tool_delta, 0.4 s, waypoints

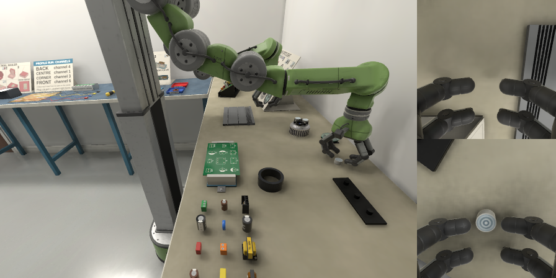R 404 402 498, 0 100 0, -59 0 81, 29, tips 18 -23 130, 18 23 131, -18 23 130, -18 -23 131. L 253 353 873, 0 100 0, -99 0 12, 24, tips 18 20 130, 18 -20 131, -18 -20 131, -18 20 131. Base. Camera 413, -4 51 86, 100 8 0

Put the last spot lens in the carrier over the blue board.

R500500500500500500488t500506500i500493500m500493500r500507500 L500500500500500500501t500501500i500499500m500500500r500500500 B500500500
